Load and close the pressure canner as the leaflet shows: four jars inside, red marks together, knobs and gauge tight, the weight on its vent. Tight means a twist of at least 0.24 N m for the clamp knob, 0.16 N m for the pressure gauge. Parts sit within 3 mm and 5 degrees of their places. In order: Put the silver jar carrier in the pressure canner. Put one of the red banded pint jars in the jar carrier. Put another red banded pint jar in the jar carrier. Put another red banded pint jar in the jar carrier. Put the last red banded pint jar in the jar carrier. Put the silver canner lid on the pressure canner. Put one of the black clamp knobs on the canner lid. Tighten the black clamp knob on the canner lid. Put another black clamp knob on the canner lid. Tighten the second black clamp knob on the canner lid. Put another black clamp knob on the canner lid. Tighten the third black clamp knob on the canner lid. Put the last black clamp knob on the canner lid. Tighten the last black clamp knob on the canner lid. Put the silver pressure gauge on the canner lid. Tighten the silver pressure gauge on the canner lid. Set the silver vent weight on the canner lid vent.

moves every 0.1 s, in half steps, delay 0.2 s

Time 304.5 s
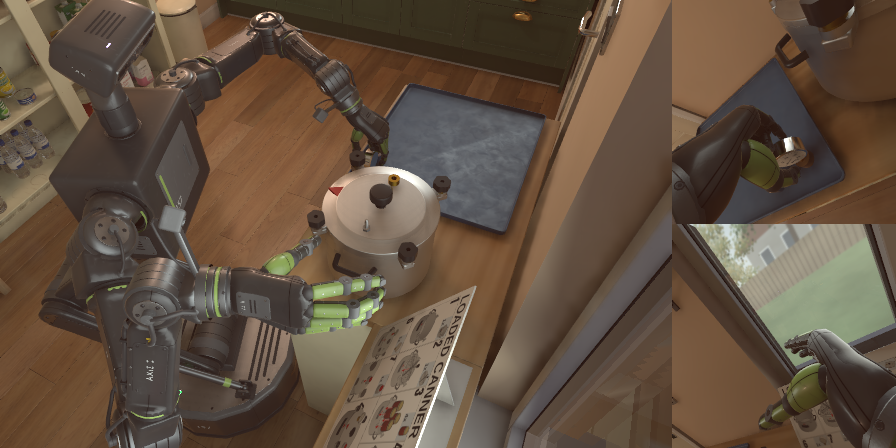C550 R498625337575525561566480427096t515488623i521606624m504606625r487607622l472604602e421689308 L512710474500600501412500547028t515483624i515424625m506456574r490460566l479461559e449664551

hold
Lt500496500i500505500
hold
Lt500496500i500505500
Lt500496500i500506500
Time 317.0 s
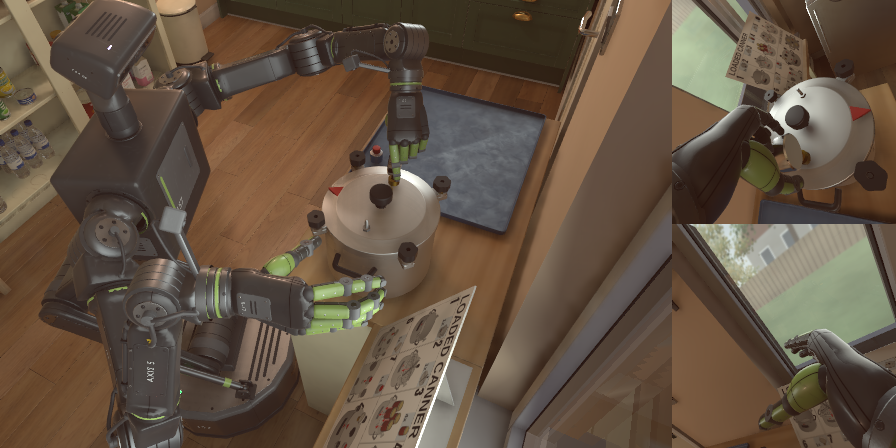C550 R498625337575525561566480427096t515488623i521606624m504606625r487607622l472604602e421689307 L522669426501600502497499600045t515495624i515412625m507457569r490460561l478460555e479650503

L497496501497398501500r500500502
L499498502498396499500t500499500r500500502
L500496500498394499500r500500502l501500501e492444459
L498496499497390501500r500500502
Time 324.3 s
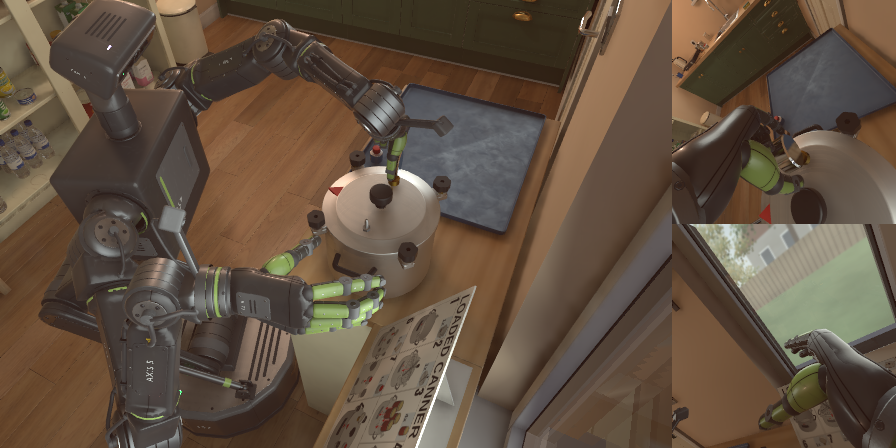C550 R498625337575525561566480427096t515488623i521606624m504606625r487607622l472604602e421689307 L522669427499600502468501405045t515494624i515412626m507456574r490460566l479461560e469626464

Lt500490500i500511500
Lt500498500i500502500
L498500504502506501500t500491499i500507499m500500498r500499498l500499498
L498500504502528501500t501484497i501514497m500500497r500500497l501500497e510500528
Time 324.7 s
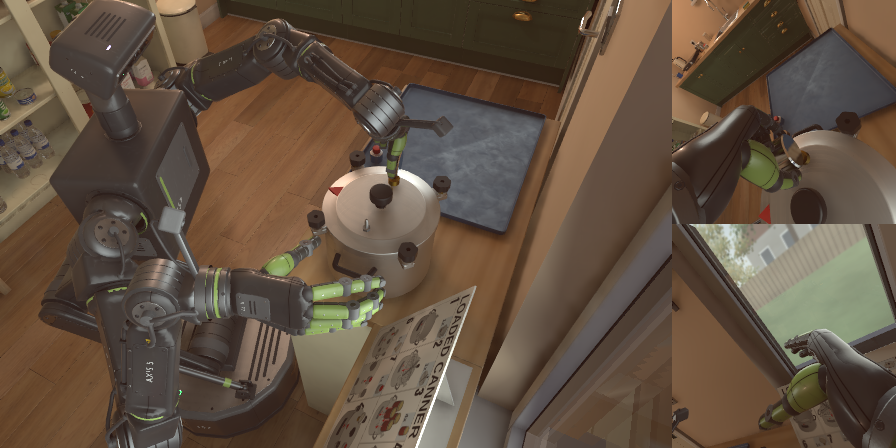C550 R498625337575525561566480427096t515488623i521606624m504606625r487607622l472604602e421689307 L522670427499600502468501405033t515486625i515421626m507456574r490460566l479461560e469626465

L498500504500554500500i501514497m500500497r500500497l501500497
L498498504498580499500t500481497i502518497m500500497r500500497l501500497
L498496504497600501500m500500497r500500497
L498496504499610502500m500500497r500500497l500500498
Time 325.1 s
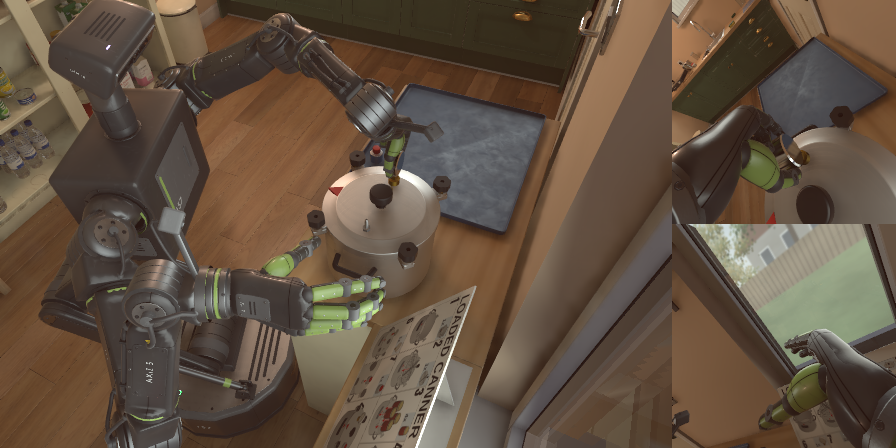C550 R498625336575525561566480427096t515488623i521606624m504606625r487607622l472604602e421689307 L522670427498600503449501414031t516485624i515422625m507456571r490460563l479461557e470625471

L499496502500612500500m500500497r500500497l500500498
L499498502498610499500
L499498502497610501500m500500497r500499497l500499498e502538592
L499498502497608501500
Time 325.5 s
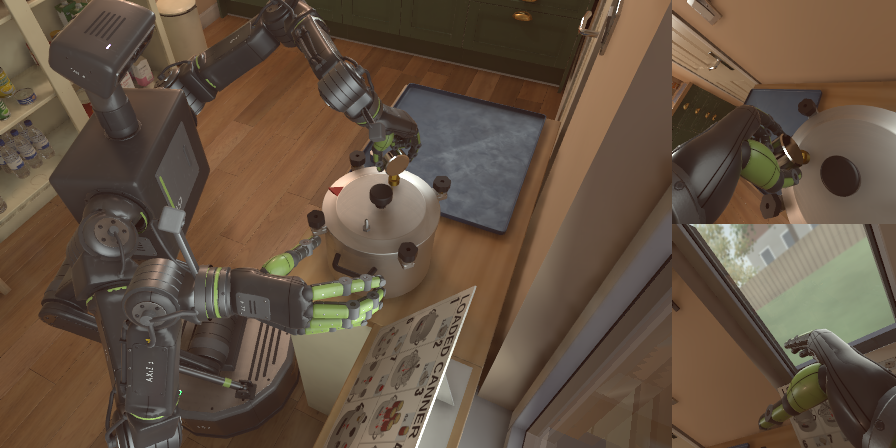C550 R498625337575525561566480427096t515488623i521606624m504606625r487607622l472604602e421689307 L522670427499600503403499475031t516485624i515422625m507456567r490460560l479461554e471624494

L499498502497606501500
L498498504497604501500t499482497i502518497m500499498r499499499l500499499
L501500503499602502500
L499500502499602502500
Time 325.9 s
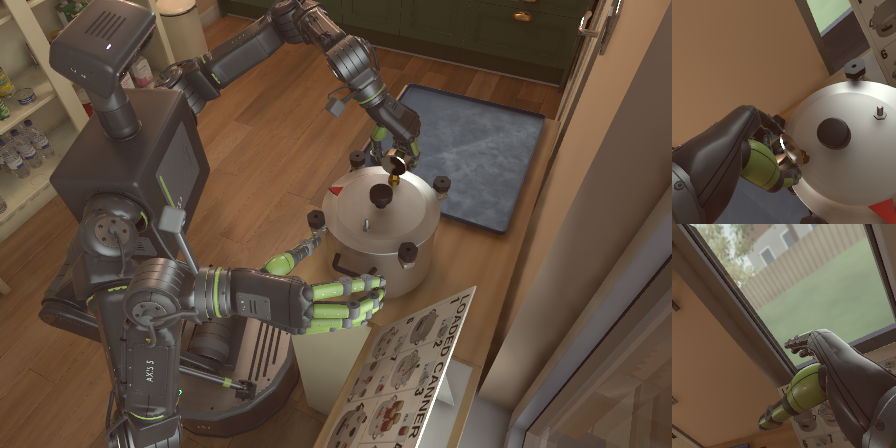C550 R498625337575525561566480427096t515488623i521606624m504606625r487607622l472604602e421689307 L521670427500600503415498553030t516484624i515422625m507456564r490459557l479460552e472634510

L498500504499602502500r500499499l500499499
L498500504499602502500
L499500502499604502500
L497500501497586501500
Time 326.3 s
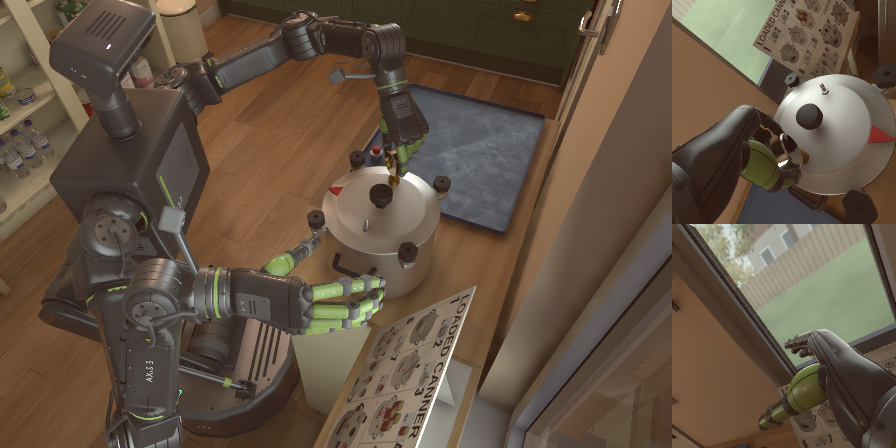C550 R498625337575525561566480427096t515488623i521606624m504606625r487607622l472604602e421689307 L521669427500600502467498594031t515484624i515422625m507455563r490459557l478459552e477646509

L496500503497546501500
hold
hold
hold
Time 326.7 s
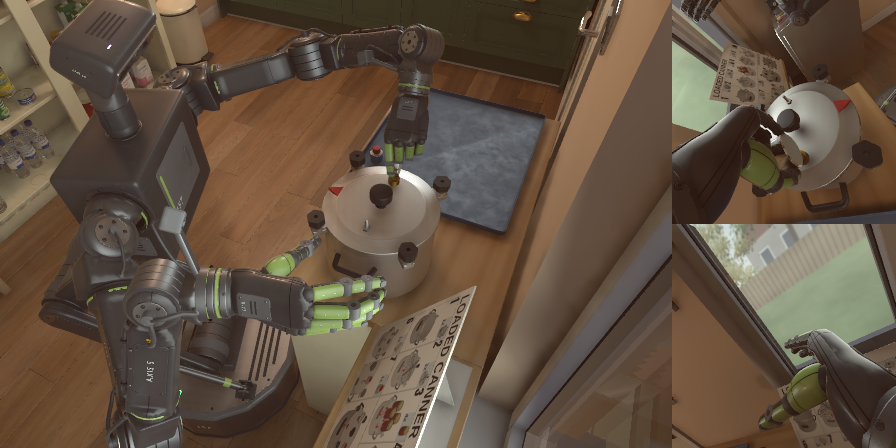C550 R498625337575525561566481427096t515488623i521606624m504606625r487607622l472604602e421689307 L522669426500600500532500595031t515485624i515422625m507455563r490458556l478458551e480648494

L499498502501500498500t500490499i501510499
L499496502t500499500i500501500
L497496501t500502500i500498500
L497496501501494498500t500504500i500496500
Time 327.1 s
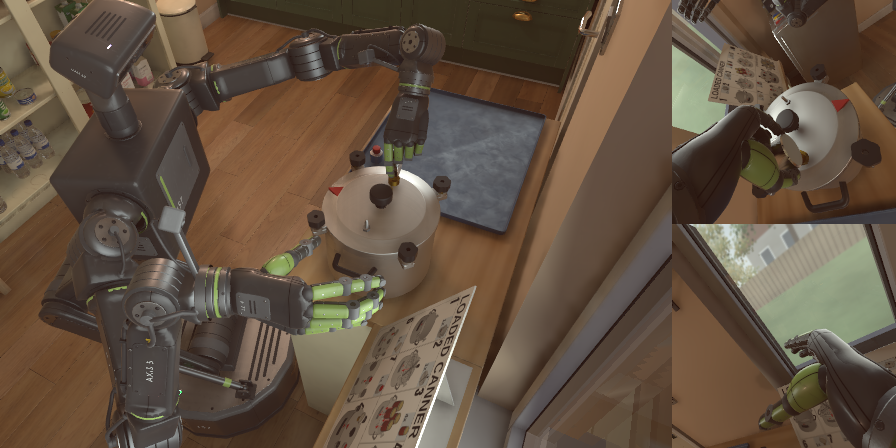C550 R498625337575525561566480427096t515488623i521606624m504606625r487607622l472604602e421689307 L522669427500600500534500594031t514484624i515422625m507455563r490458556l478458551e480648494

L499496502499472497500t500509500i500491500m500501502r500501502l500501501e494494536
L499496502498446499500t500509500m500501506r500501504l500502504
L498496504500422500500t501505500i500495500l501503504
L498496504498406499500i500499500m500500506r500501506l501501505
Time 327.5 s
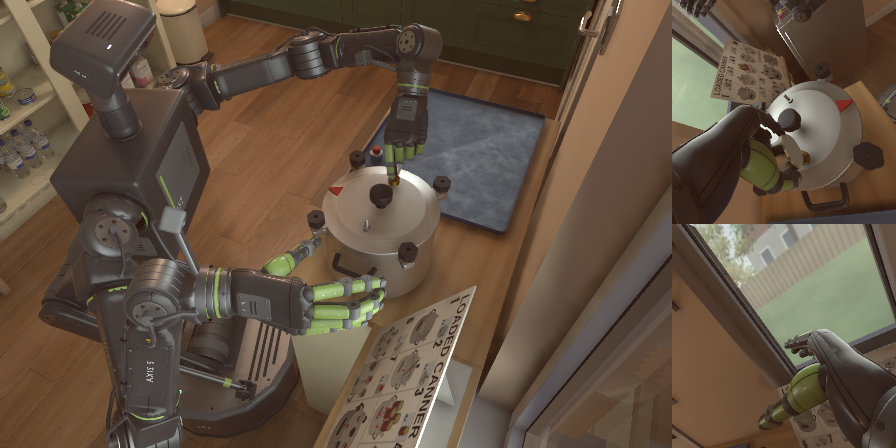C550 R498625336575525561566481427096t515488623i521606624m504606625r487607622l472604602e421689307 L522669426501600501525499597039t514490624i515417625m507455563r490458556l478458551e480648497

L497496501498398499500m500500506
L497496501498398499500r500500504l500500503e476454532
L498496499498400499500r500500502
L497496501497400501500r500500502l500500502
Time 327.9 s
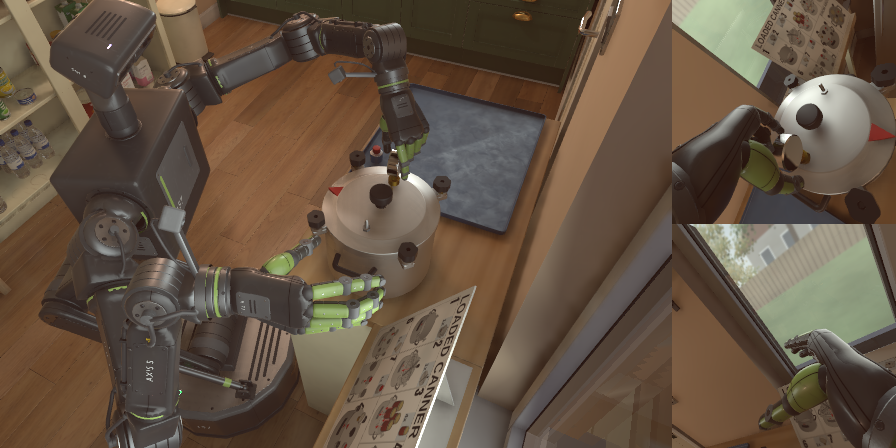C550 R498625337575525561566480427096t515488623i521606624m504606625r487607622l472604602e421689307 L522669427501600502460499592046t515495624i515412625m507456571r490460563l479461557e476644511

L499498502497398501500e488444464
L499498502498394499500m500500501
L497496501500390500500
L497498501500388500500e496462402
